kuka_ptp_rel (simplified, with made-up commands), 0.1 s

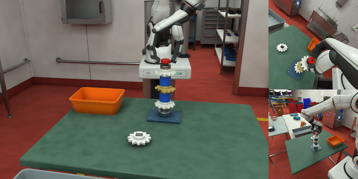R joints -20 12 100 -66 101 90, 559 43 264, 1 0 -100, -3 -100 0, 44, tips 22 34 177, 34 99 178, 8 99 178, -14 57 94, -31 56 84. Torso joints 577. Base. Camera 1603 39 517, -93 -11 -35, -11 99 -2

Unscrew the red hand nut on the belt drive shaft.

PTP_REL {A1 1.47, A2 3.42, A3 -4.83, A4 -0.06, A5 7.74, A6 3.90}
GRIP(44.4)
